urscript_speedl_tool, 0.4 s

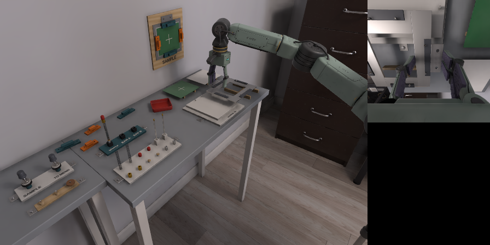R 147 500 1033, 0 100 1, -75 -1 66, 61. Base. Camera 567, -2 58 82, 100 3 0

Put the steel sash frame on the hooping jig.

speedl(in_tool([0.200, 0.005, 0.003, 0.00, 0.00, 0.00]), a=5)
rq_move(156)
set_base([0.000, 0.000, 0.000])
